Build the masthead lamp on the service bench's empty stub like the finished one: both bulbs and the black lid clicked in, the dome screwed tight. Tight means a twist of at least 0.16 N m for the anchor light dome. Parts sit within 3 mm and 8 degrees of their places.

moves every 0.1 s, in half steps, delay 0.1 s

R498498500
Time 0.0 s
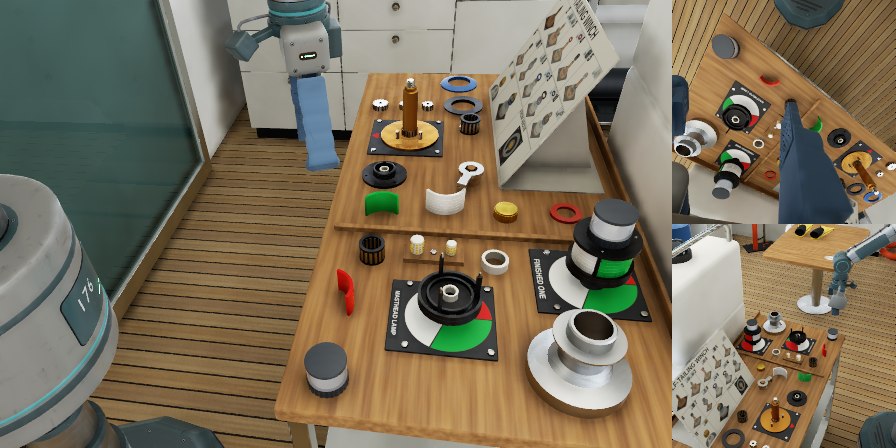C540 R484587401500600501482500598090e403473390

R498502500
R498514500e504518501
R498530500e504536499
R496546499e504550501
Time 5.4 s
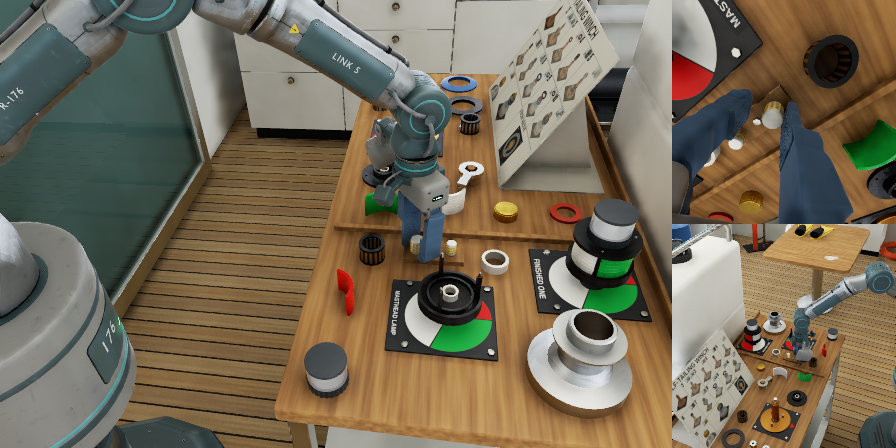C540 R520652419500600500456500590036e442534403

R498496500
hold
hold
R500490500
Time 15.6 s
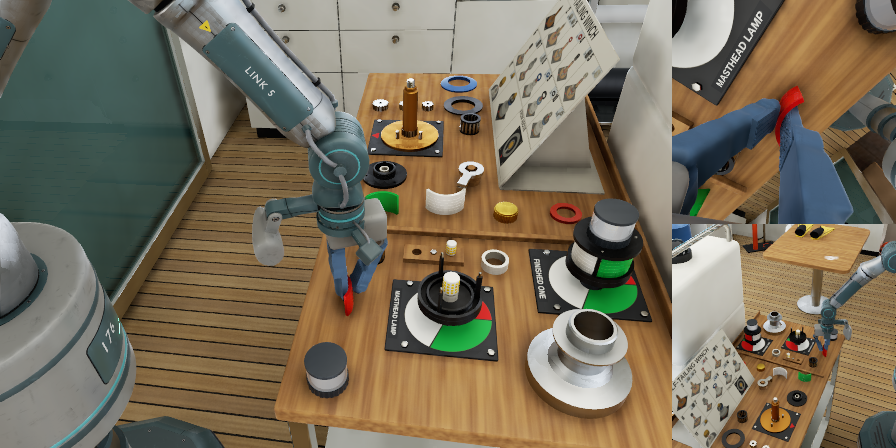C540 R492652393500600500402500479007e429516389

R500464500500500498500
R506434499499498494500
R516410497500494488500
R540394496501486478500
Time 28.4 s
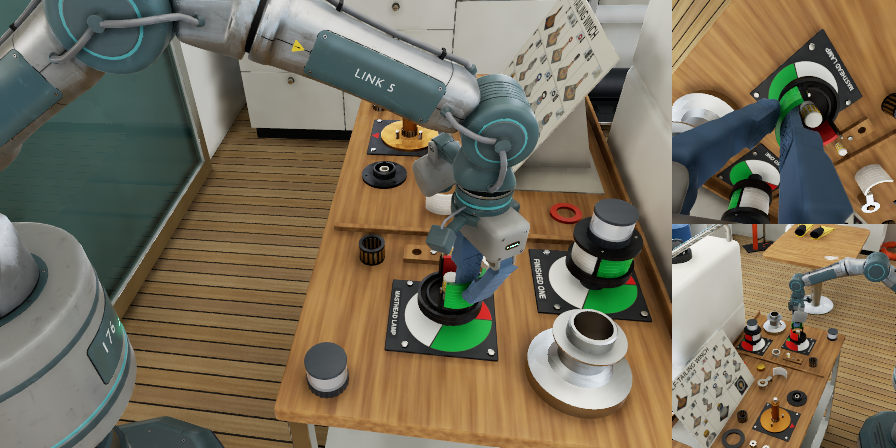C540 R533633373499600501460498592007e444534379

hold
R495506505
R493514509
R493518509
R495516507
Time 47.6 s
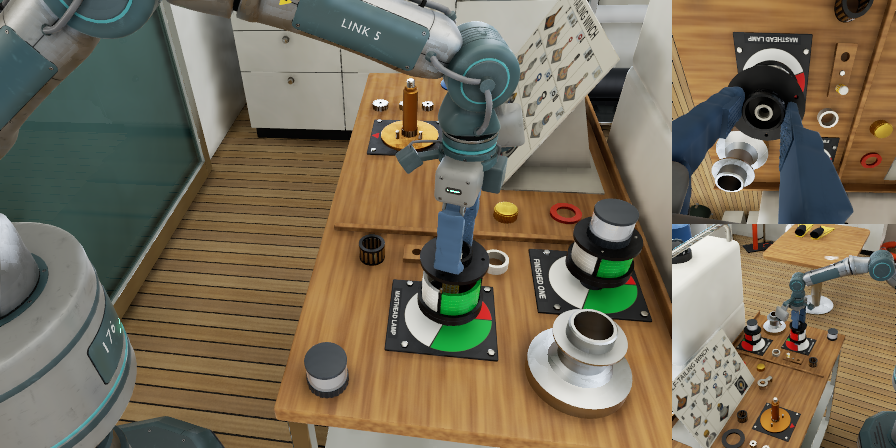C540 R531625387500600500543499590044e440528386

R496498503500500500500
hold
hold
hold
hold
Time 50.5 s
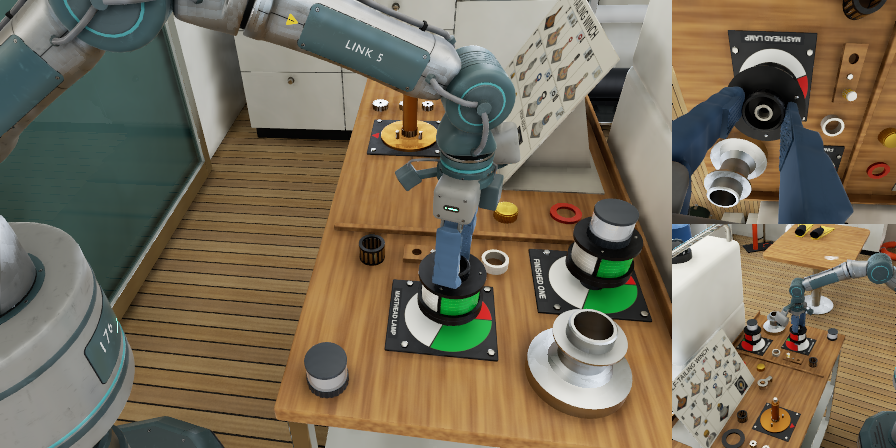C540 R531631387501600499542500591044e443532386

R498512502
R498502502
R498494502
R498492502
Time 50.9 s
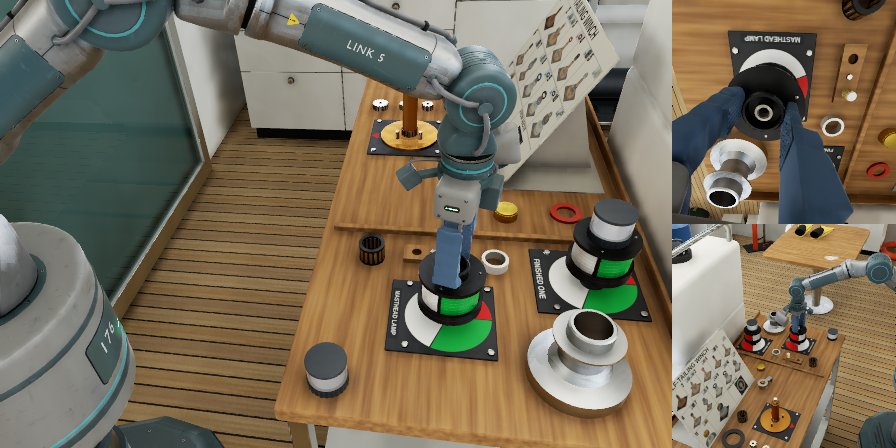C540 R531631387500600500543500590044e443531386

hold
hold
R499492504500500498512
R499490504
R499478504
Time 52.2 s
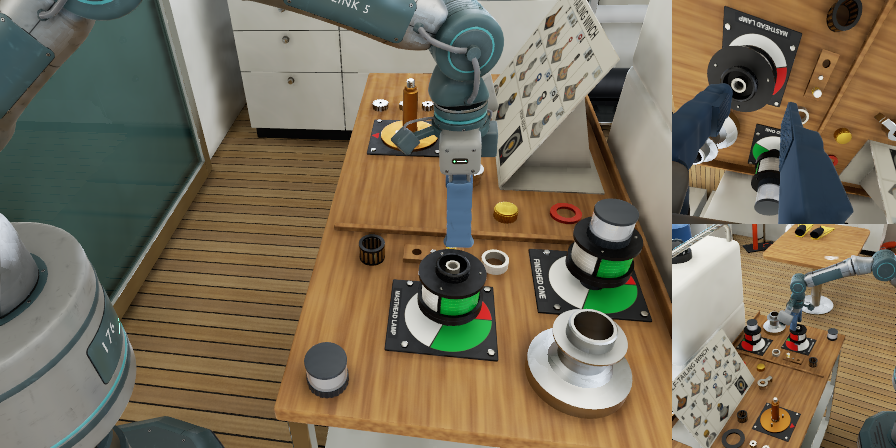C540 R533620400507600500512499599056e438526392

R506572576498444511500
R502582552498460512500
R499578531499478508500
R498558512501490504500
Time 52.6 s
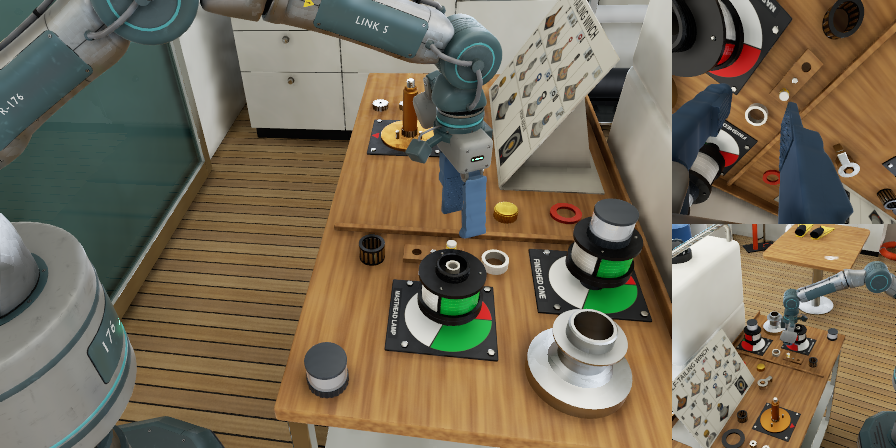C540 R535634415502600500473500596056e445537400

R497536505
R498514500
hold
hold
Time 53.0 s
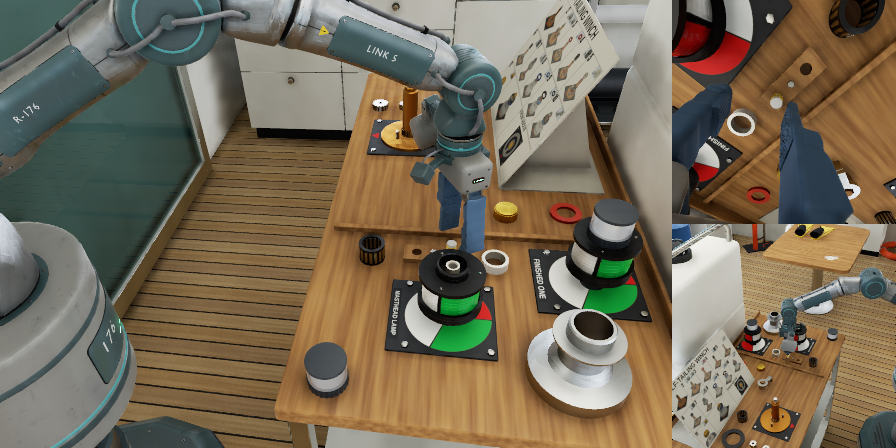C540 R535643417500600500469500595056e448542401

hold
hold
R498498498
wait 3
R496510499500500500474
R494522499
R494536499
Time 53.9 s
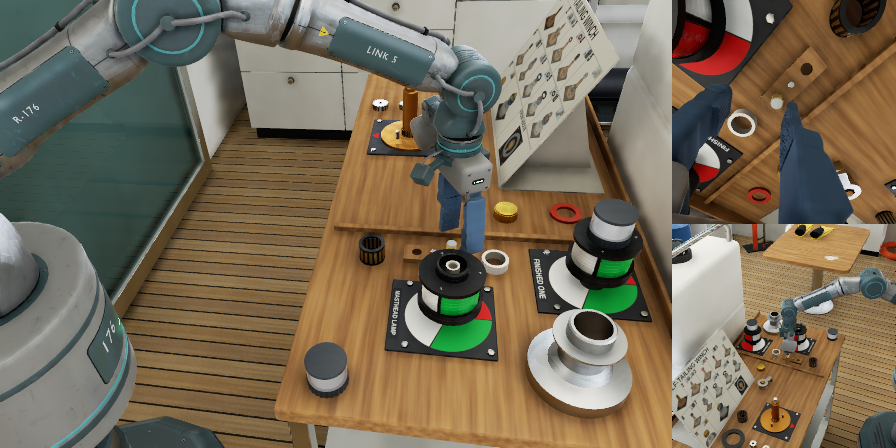C540 R535643417500600500469499595055e448542401

R496538501
R498534498
R499522496
R499510496
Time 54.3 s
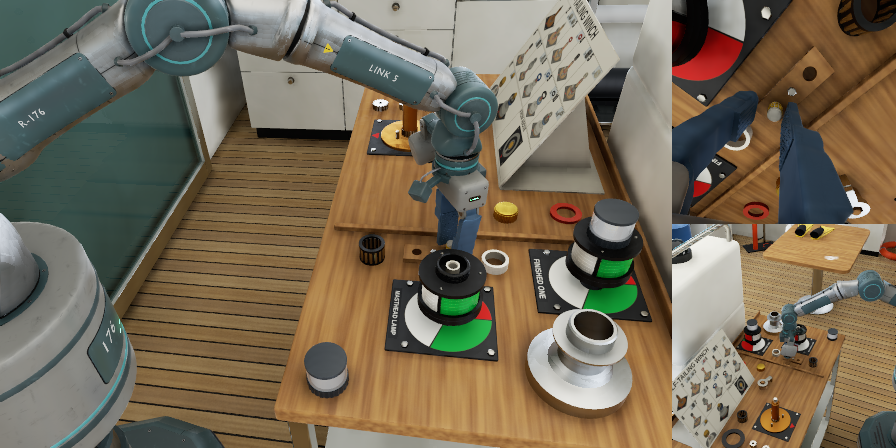C540 R534651417500600500469499595030e449546401

hold
hold
hold
R498496498500500498476
hold
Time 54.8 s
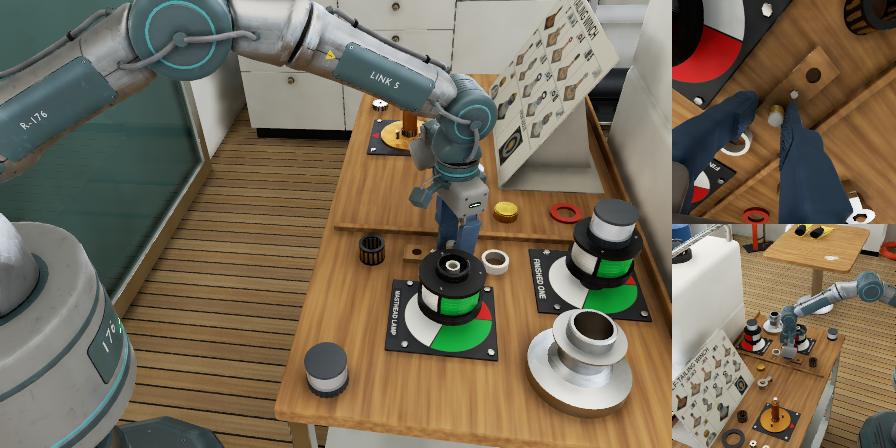C540 R535653416500600500469500595030e450546401

hold
hold
hold
hold
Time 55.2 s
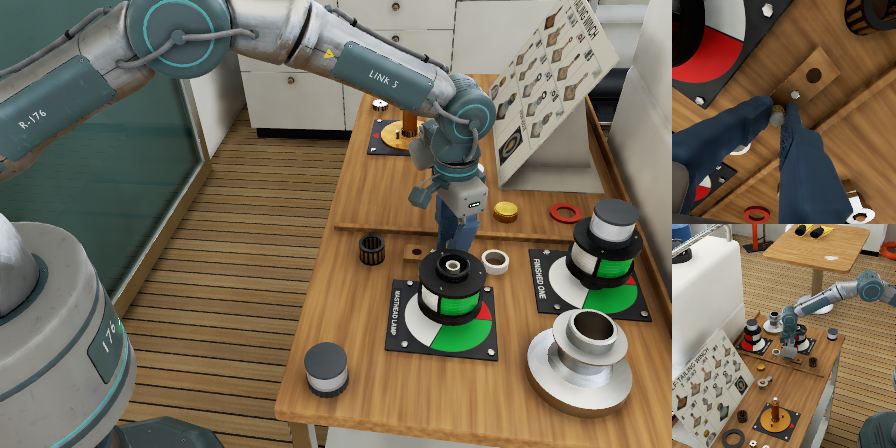C540 R535652416500600500469500595014e450546401

R498492500
R498480500
R498456498500498500500
R497430494500496498500
R495406481501492494500
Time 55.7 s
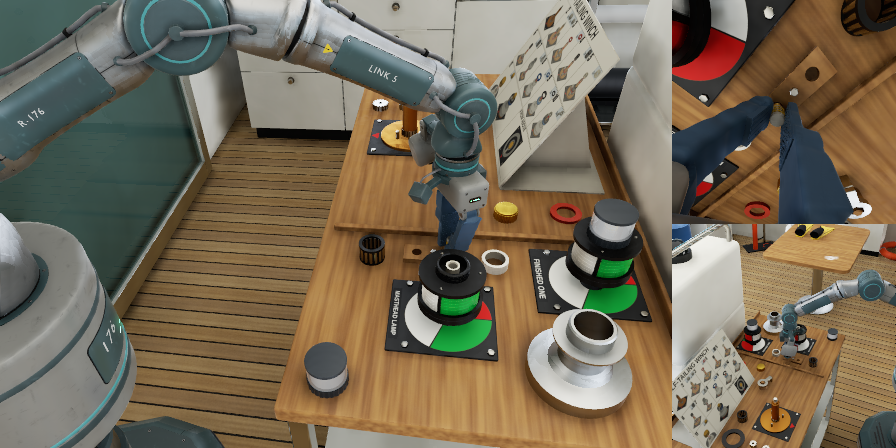C540 R535649416500600500469500595014e449544401

R492392465502484488500
R487394443502474486500
R482406424500466488500
R479428408497460494500
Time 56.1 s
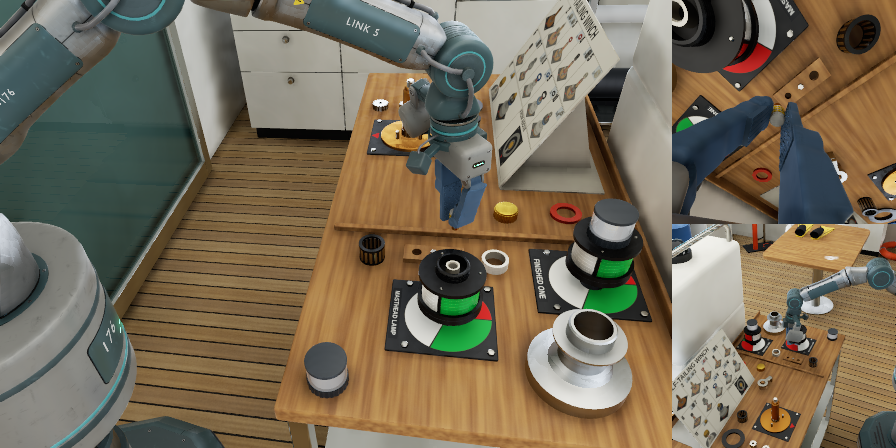C540 R534630410508600502459502591014e441530396

R478450398496456503500
R477472406496458511500
R478488423497466517500
R481500446499476518500
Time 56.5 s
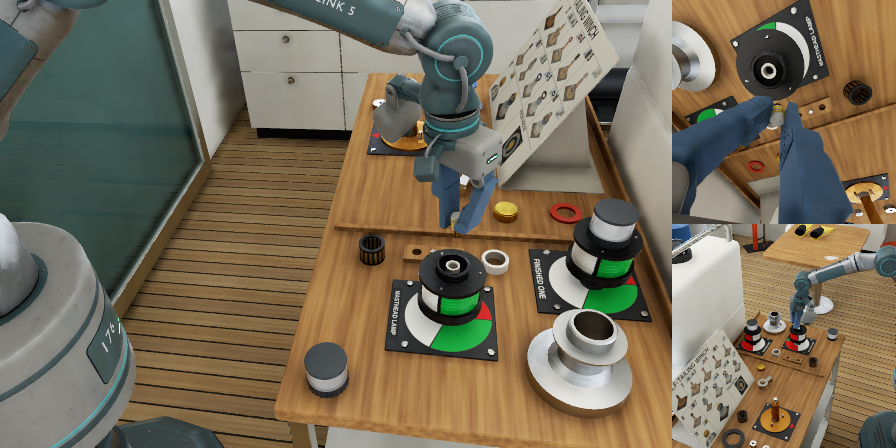C540 R529618389506600503432502573014e436522385

R487508468498486514500
R492508485499492508500
hold
hold
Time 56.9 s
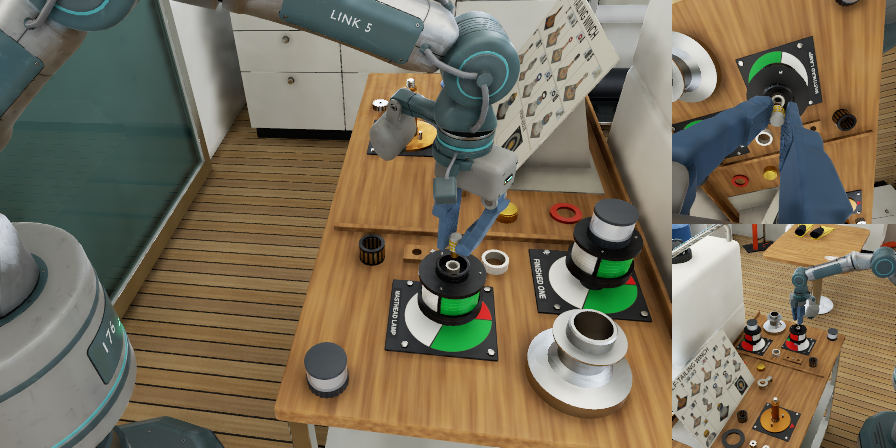C540 R527620383497600502426496567014e438525383

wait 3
R498498502
hold
R498498502
hold
hold
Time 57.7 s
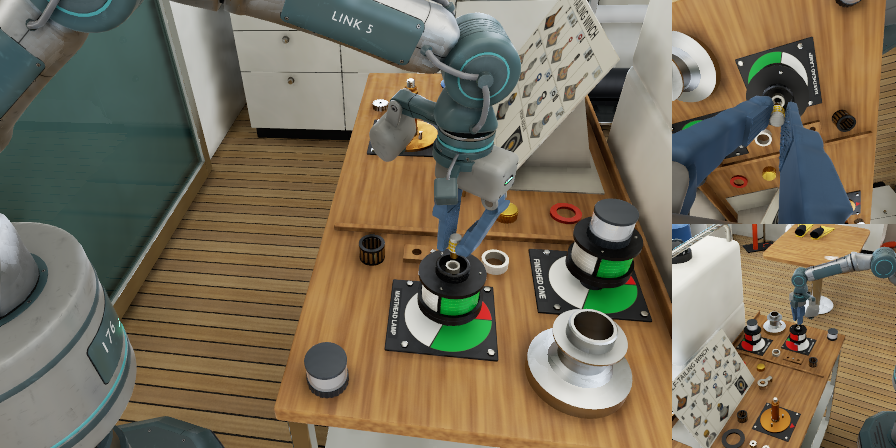C540 R527620383497600502425496566014e438526383

R498506502
R498514502
R496518503
R496516501
R496514501
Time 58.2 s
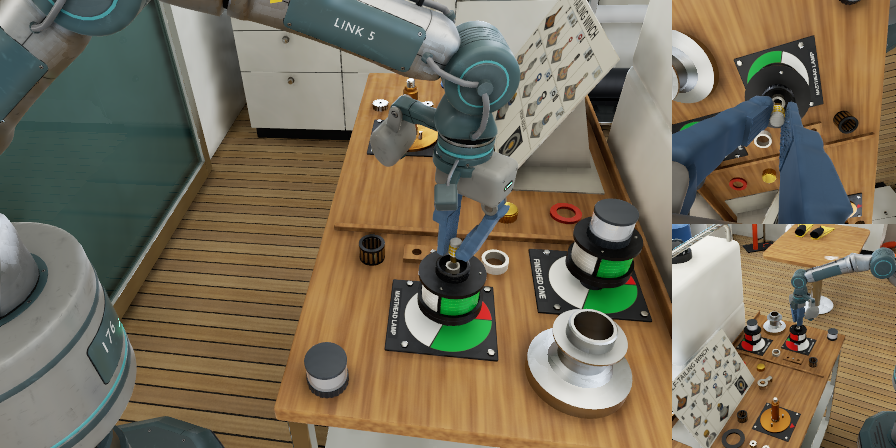C540 R528623383497600502425496566014e439527383

R498514500
R498512500
R498512502
hold
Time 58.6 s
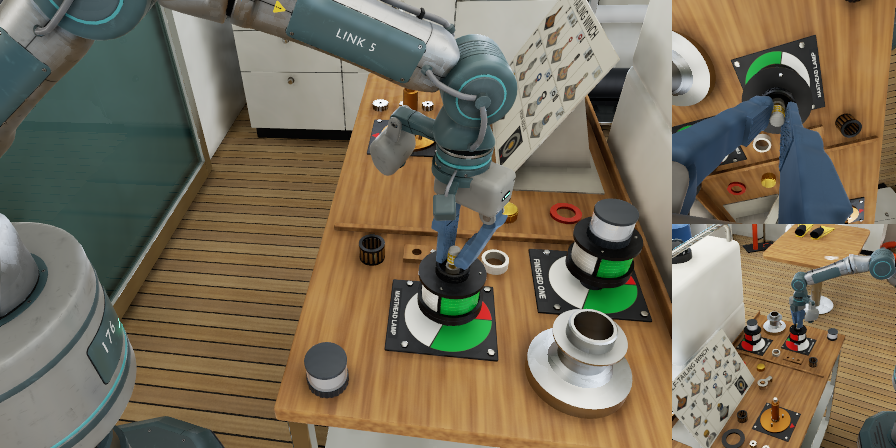C540 R527626383497600502425496566014e440528383

hold
hold
R498508500
R498516500
R496522501
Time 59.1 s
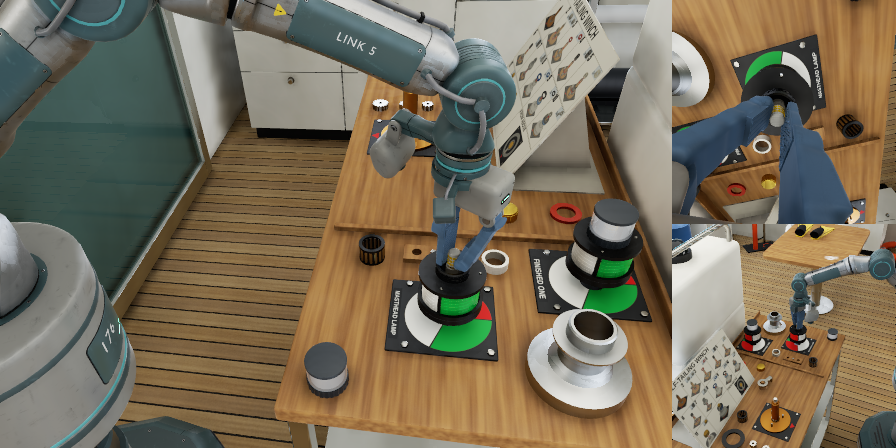C540 R528627383498600502425497566014e440528383

R496528503
R496530503
R496534503
hold
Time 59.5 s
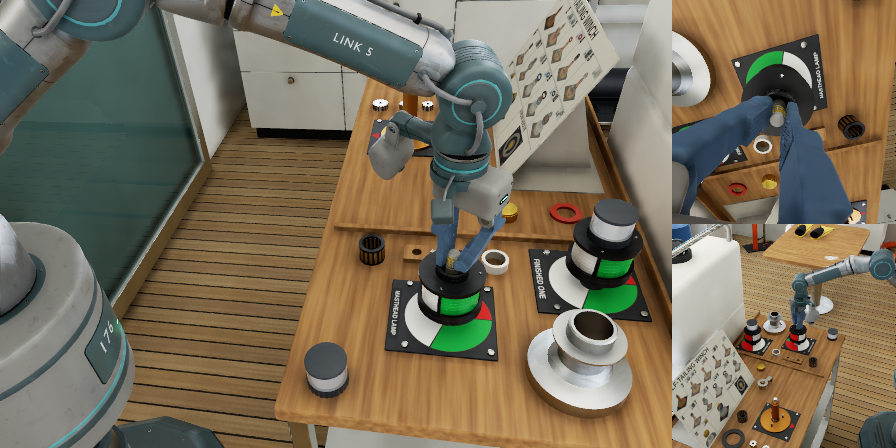C540 R528627383499600502425498567014e440528383

R496532503
R496522503
R496512503
R496502503
R496494503
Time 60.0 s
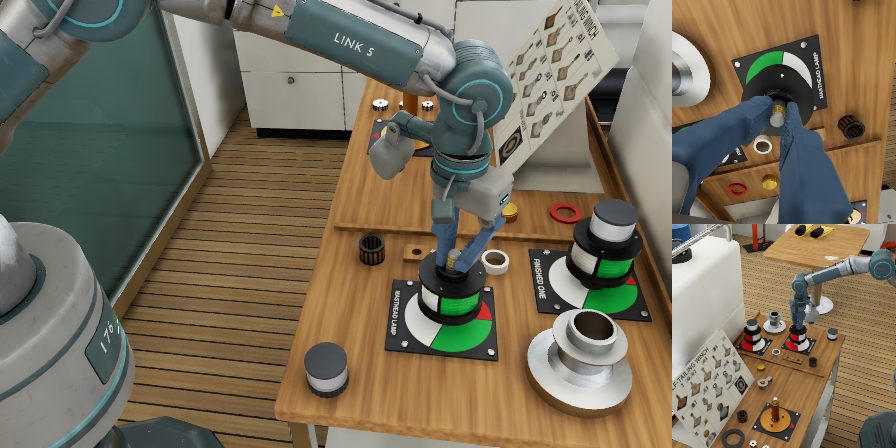C540 R528627383498600502425498567014e440528383

hold
hold
R496492503
R496490503
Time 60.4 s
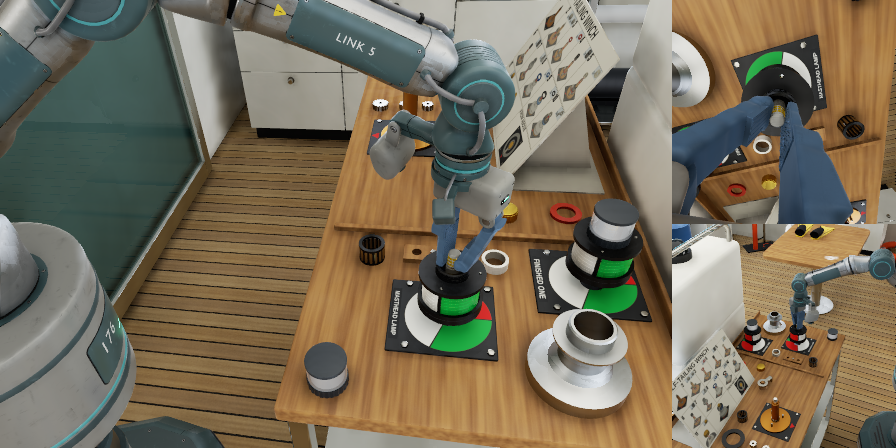C540 R528627383498600502425497566014e440528383

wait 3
R496492503500500500540
R495492505500500500540
R495482505500500502540
R496472501500500502540
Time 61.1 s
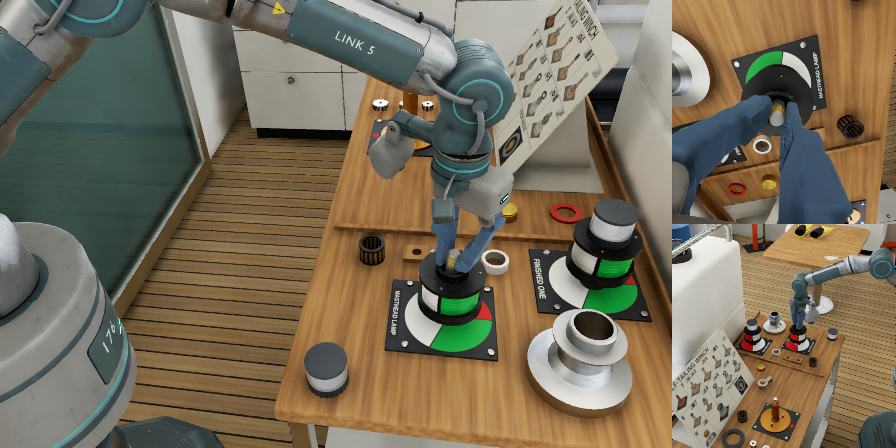C540 R527627383498600502425497566024e439527384

R498460498500500500523
R496454499499500496500
R487460496500496486500
R476472490498490474500
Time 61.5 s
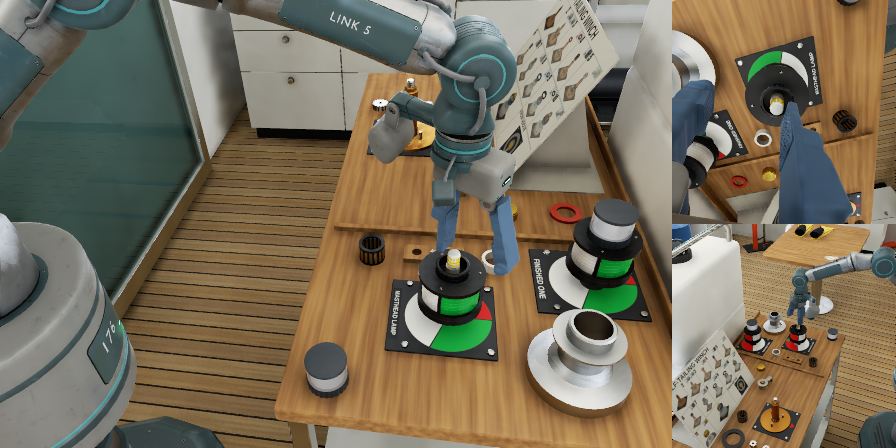C540 R527620383499600502425498566071e437524384

R458480480496482460500
R443484473493476455500
R421490462489470459500
R406496454485466470500
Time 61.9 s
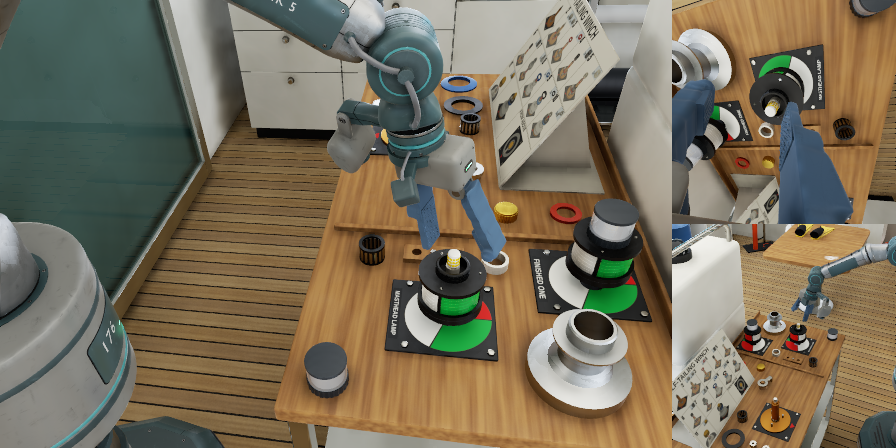C540 R520616380522597501420518558071e421509382

R393508448481462485500
R386520447480462499500
R387534449482464517500
R391544452489466530500
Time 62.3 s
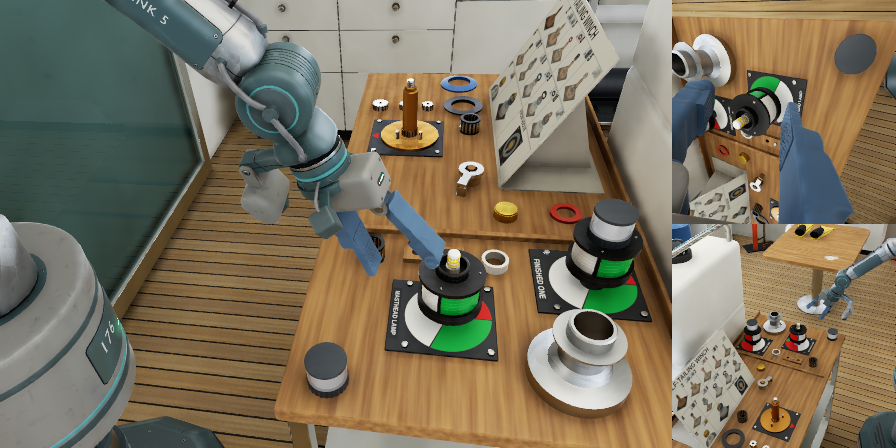C540 R498618368536593497411535530071e401497379

R404556458494472539500
R418566466499476545500
R438570477502484540500
R457568485503490532500
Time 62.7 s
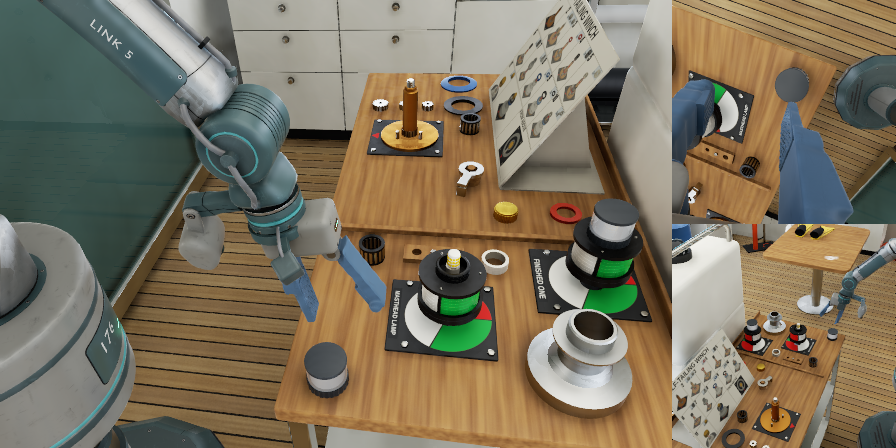C540 R480630360511599498401511510071e407500374

R477552494503496518500
R488536498501498508500
hold
hold
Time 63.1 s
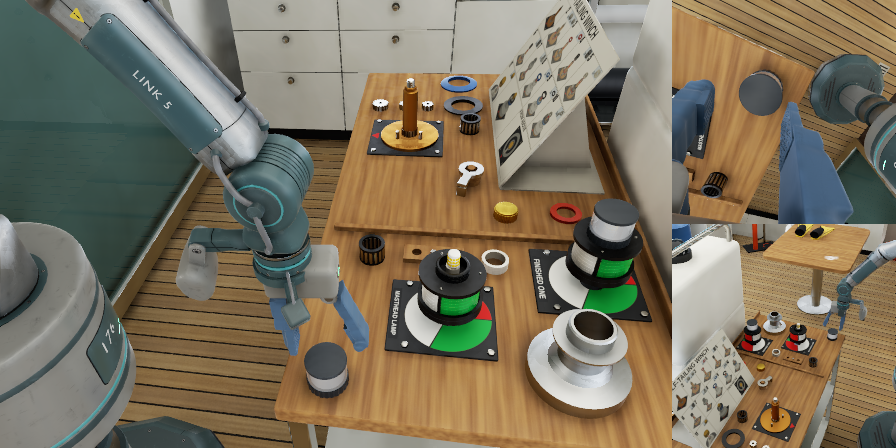C540 R476639359500600500400500507071e413504372

R498498502
hold
hold
R500504498
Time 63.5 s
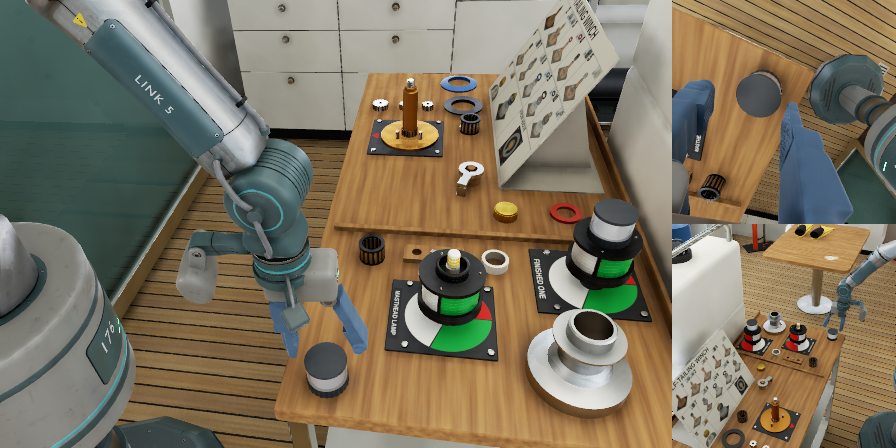C540 R476640359500600500400500507071e414504372

R499514496
R499526496
R500534498
R498534500
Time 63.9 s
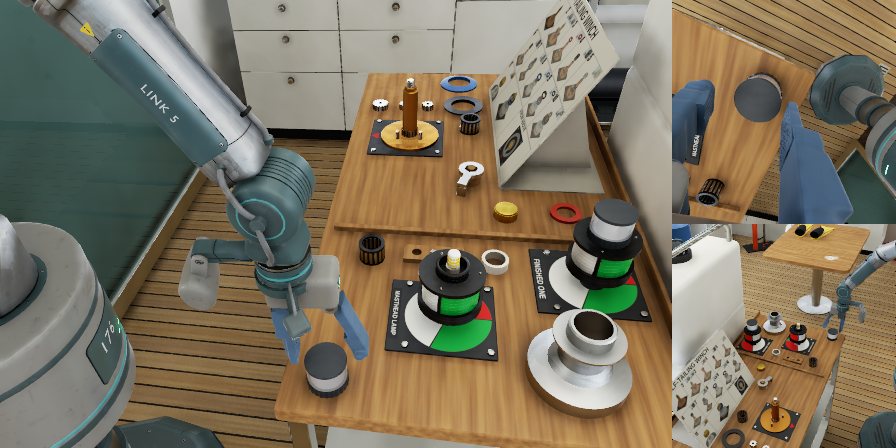C540 R476644358500600500400500507071e417507371

R500532500
R500522500
R502516502
hold
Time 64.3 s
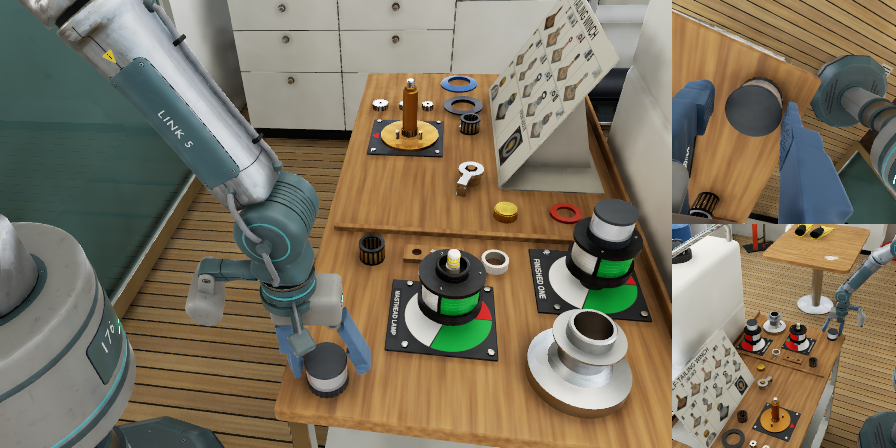C540 R477650357500600500400500507071e420509371

hold
hold
R498498500500500500473
R498498500
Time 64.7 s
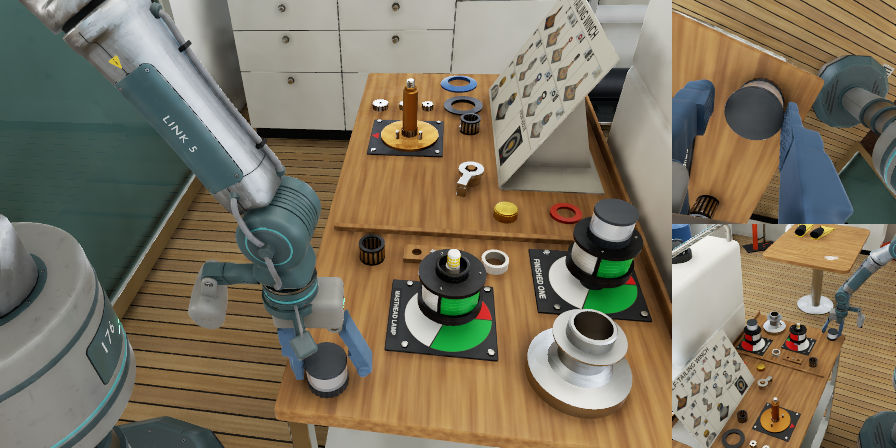C540 R477651358500600500400500507071e421510370

hold
hold
hold
hold
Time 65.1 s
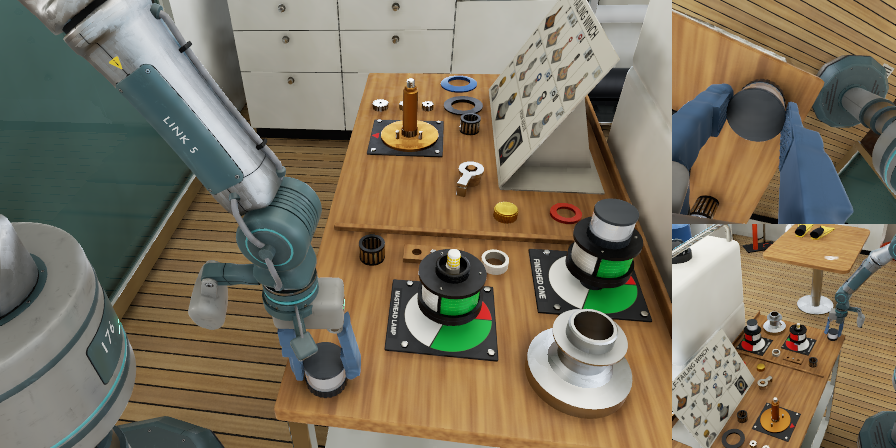C540 R477651357500600500400500507055e421510370

R498494502
R498484502
R498466502
R505436503497496494500
R513410504496490488500
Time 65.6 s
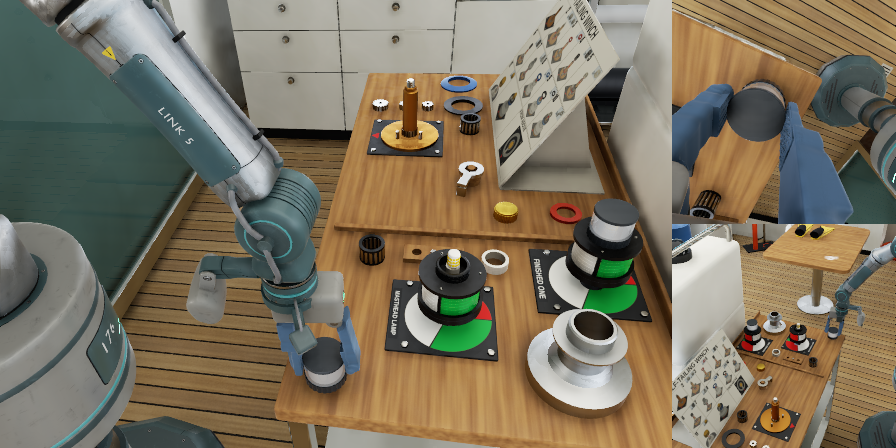C540 R477647358500600500400500507055e419509371

R530398509492478477500
R547398513489466469500
R562408521486456466500
R571420523484450466500
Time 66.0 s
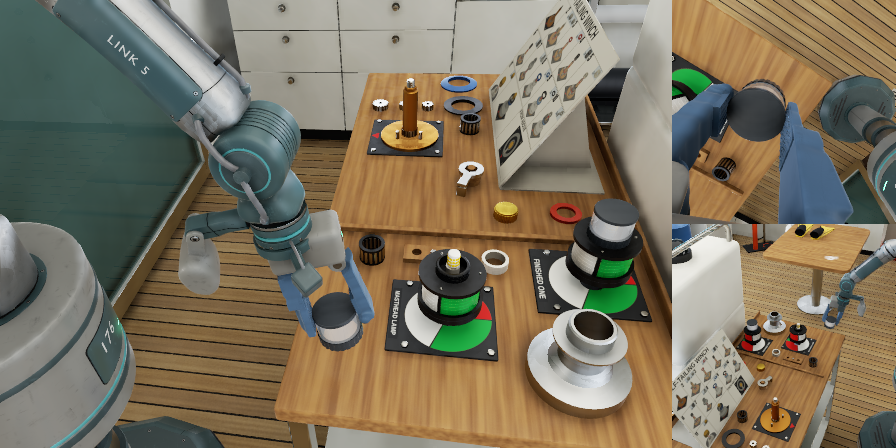C540 R484627359517598496402517489055e406500375

R579436528482442475500
R586446529481438483500
R590456532478434491500
R590466532479434497500
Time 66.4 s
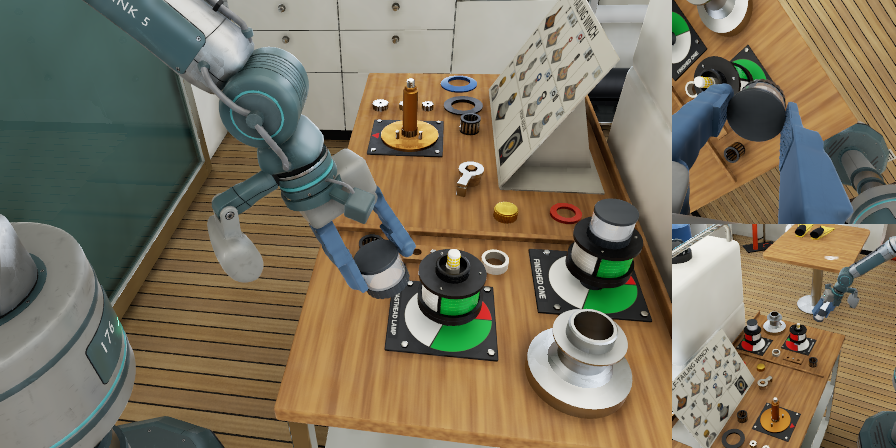C540 R503614366535594495421526444055e404498379

R588476533481434507500
R584486531484438517500
R573494527489444530500
R558502523494450537500
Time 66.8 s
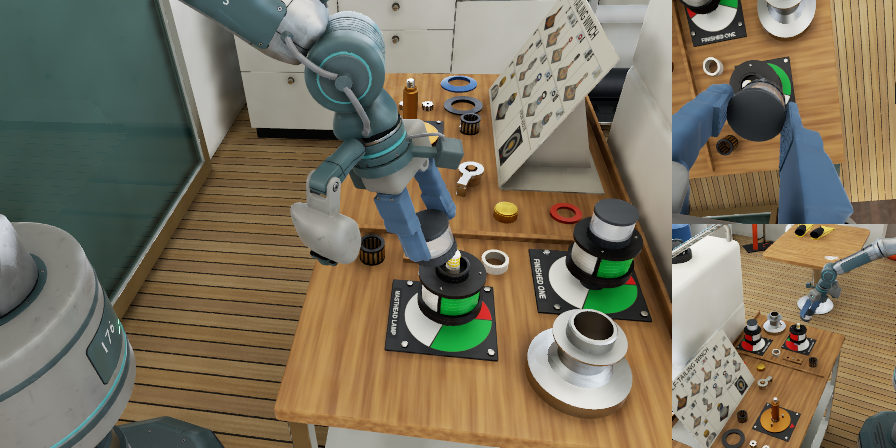C540 R518611371528596497448513416055e413503380

R541506518498462537500
R528510514499472533500
R516508510499482522500
R507510507500490514500
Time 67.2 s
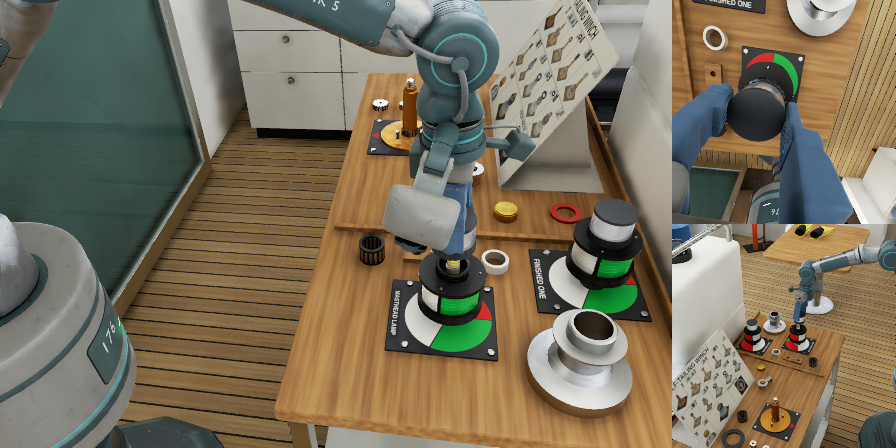C540 R526613375504600499469501405055e431518380

hold
R498500500500500502500
R498496500
hold
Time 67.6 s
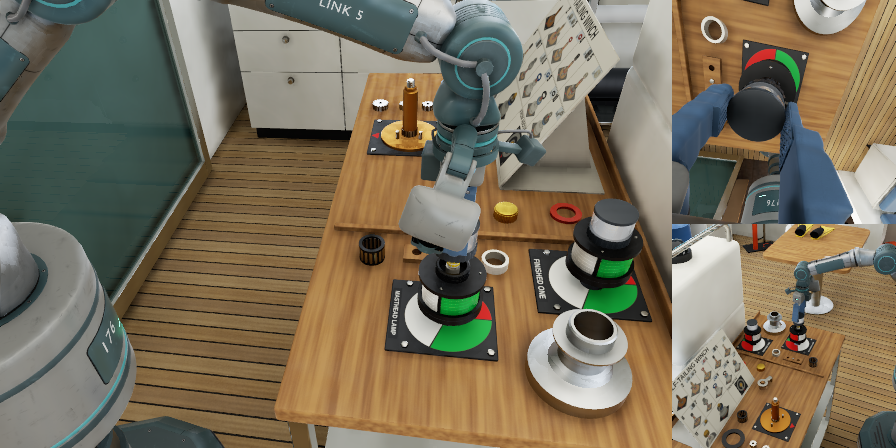C540 R527615375500600500472500404055e436523381

hold
R498508502
R498518502
R498528502
R498526500
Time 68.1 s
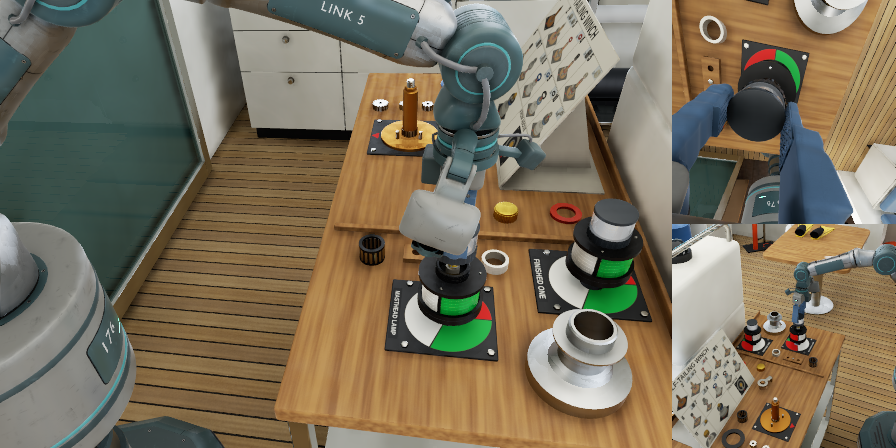C540 R527617375500600500471500404055e437523381

R498522500
R498516500
R496512501
R496510501
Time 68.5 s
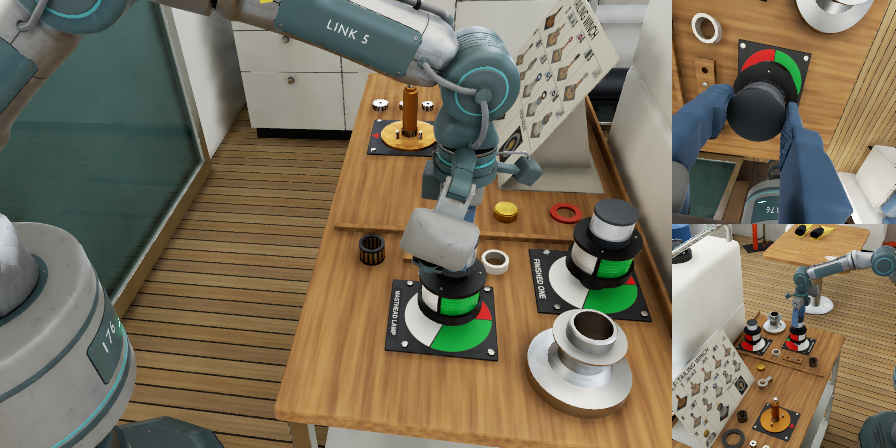C540 R528622375500600500471500404055e438525380

R496506503
hold
R498500502500500500500
hold
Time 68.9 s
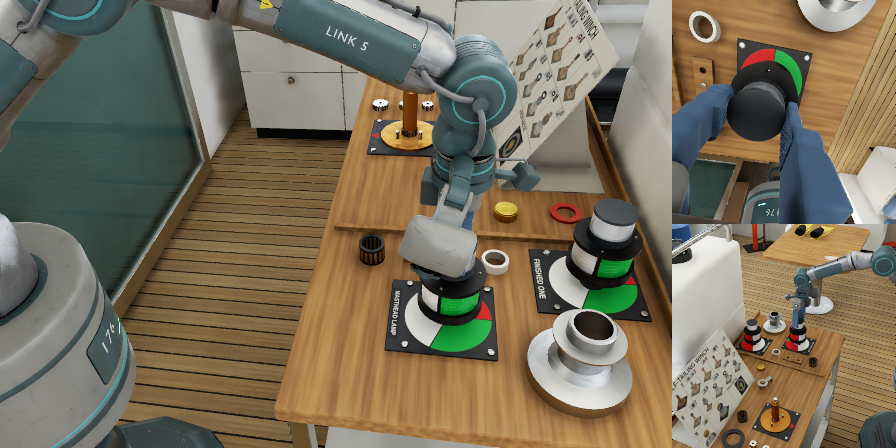C540 R527623375500600500471500404055e438525380

hold
R494498503500516500500
R491498506500534500500
R485498508500558500500
R481498511500576498500
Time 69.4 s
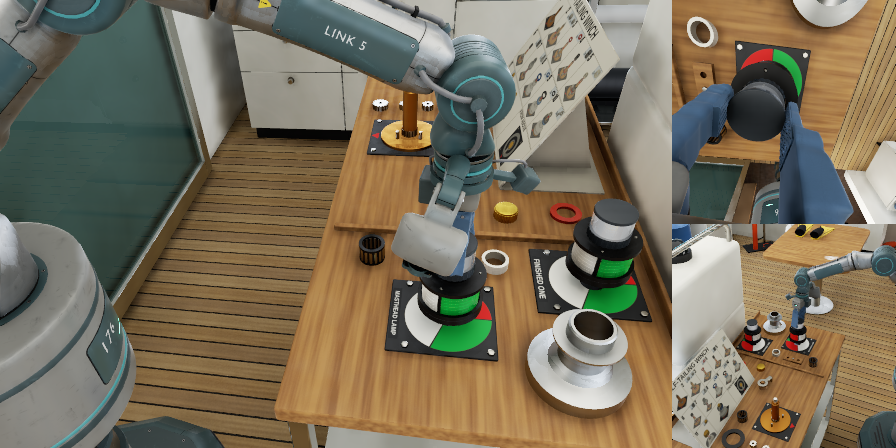C540 R527623375500600500462500408055e438525380

R480498517498598498500
R481498521500610500500
R484498527500616500500
R488498528500618500500
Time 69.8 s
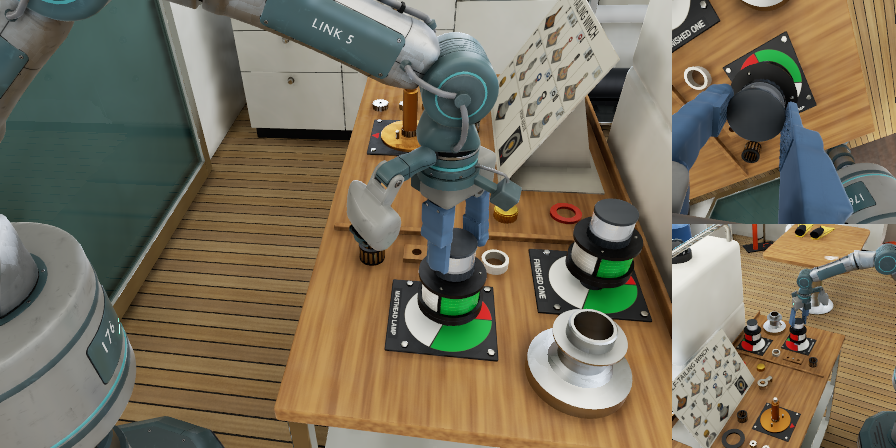C540 R523623378500600500415500448055e435522382

R495498531500620498500
R501498530500620498500
R507498529502618498500
R512498526501618496500
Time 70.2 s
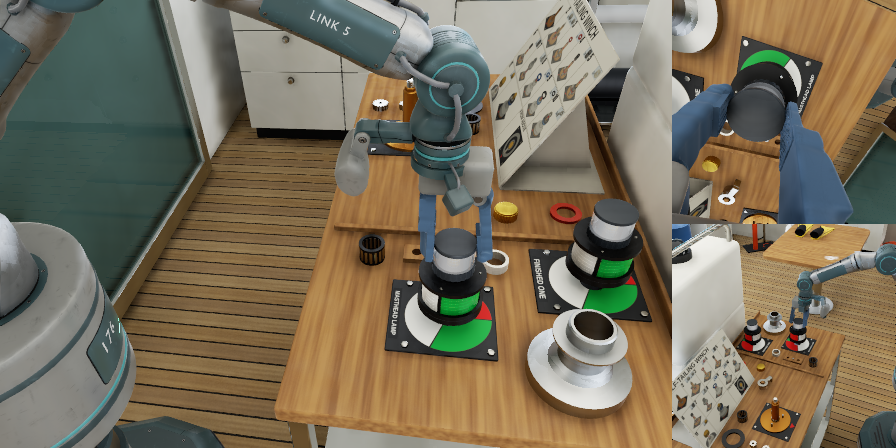C540 R522623383499600499404500528055e435521385

R518498522499618496500
R521498519499620496500
R524498512499620496500
R526498508497618494500
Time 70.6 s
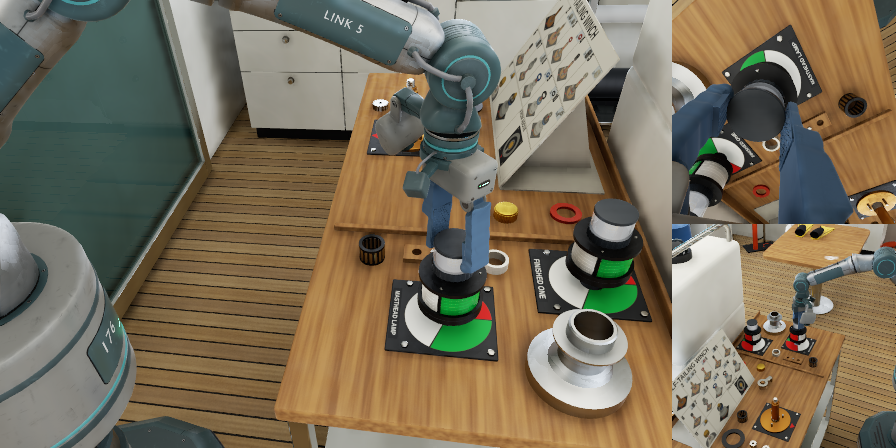C540 R525624388498600500455499589055e437524386

R527498502497618494500
R526498496495618497500
R525498490496620499500
R522498484496620499500
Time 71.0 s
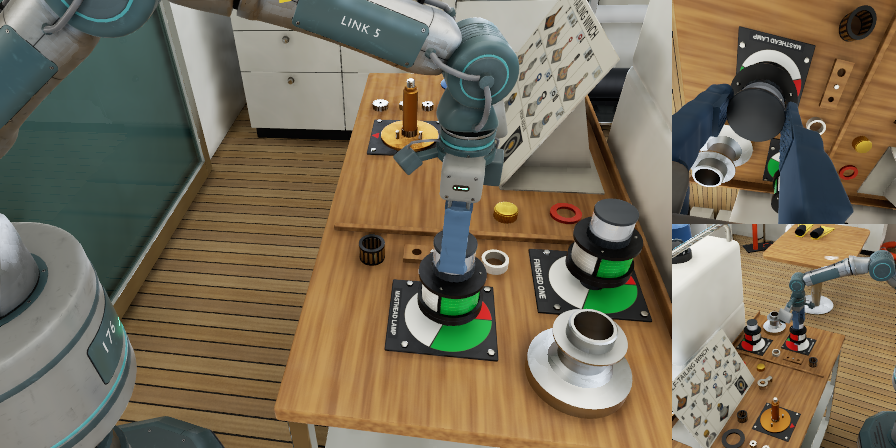C540 R532624388500600502544499590055e442530386

R517498481496618499500
R513498478496618499500
R508498474496620501500
R502498473496620501500
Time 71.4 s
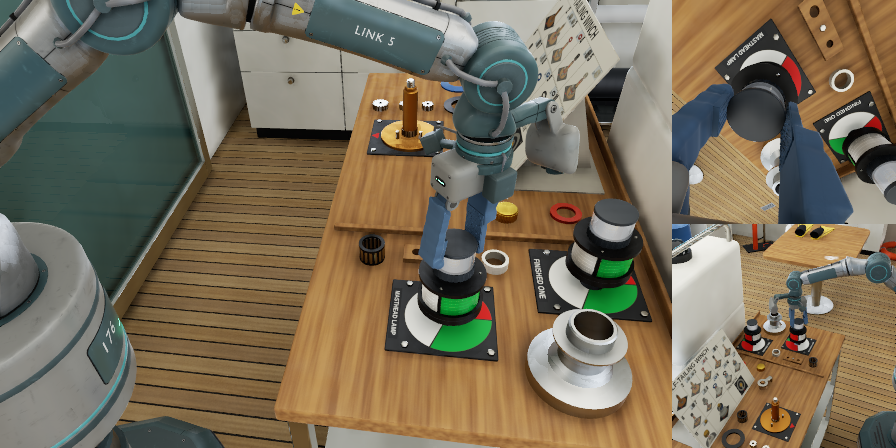C540 R535624385501600502593499538055e443532384

R496498472496618501500
R490498475496618503500
R484498476498620502500
R480498479498618502500
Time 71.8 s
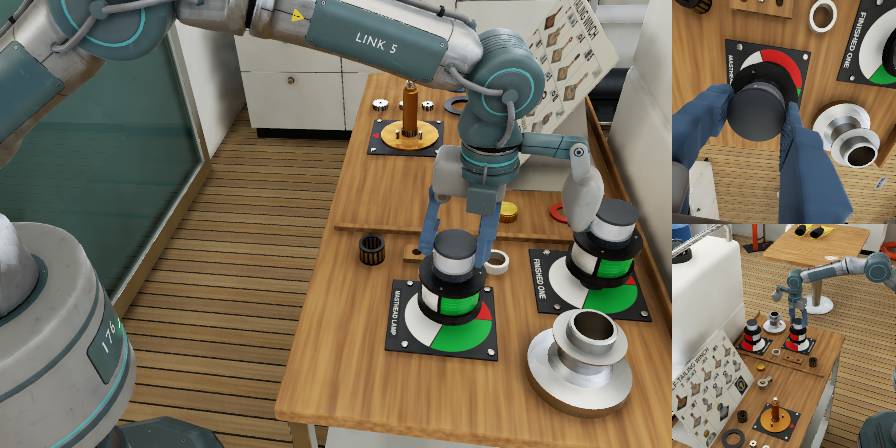C540 R535624379501600501591499458055e443532382

R479498485498608502500
R478498491498592502500
R483498495500570500500
R486498498500550500500
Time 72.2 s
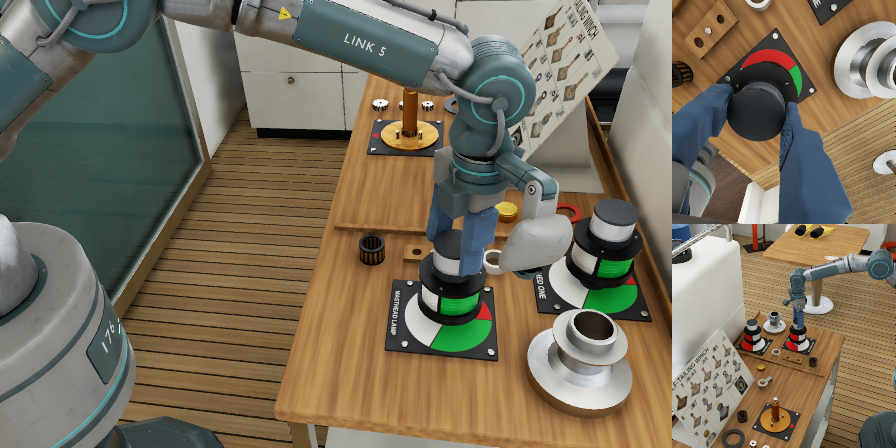C540 R532624376501600500538500408055e441529381

R492498499500526502500
R496498501500510502500
hold
R498498502
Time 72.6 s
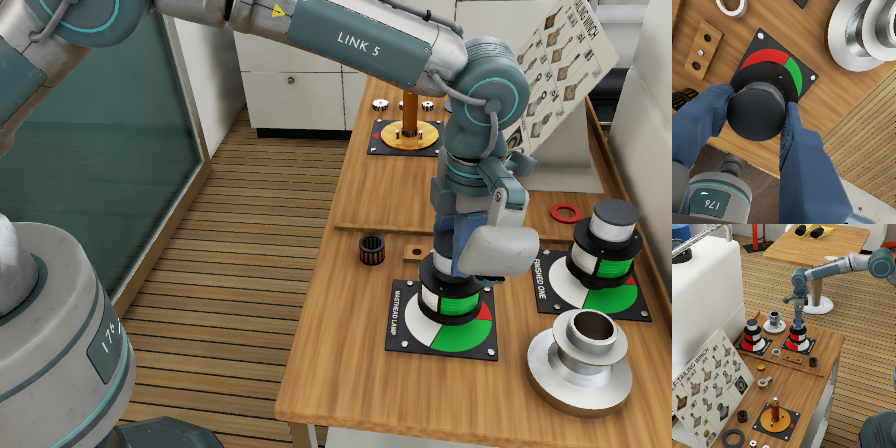C540 R530624375500600500516500401055e440528380

R498498502500500500500
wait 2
R498498500500500500513
R498496498
R499496496
R499496496500498500500
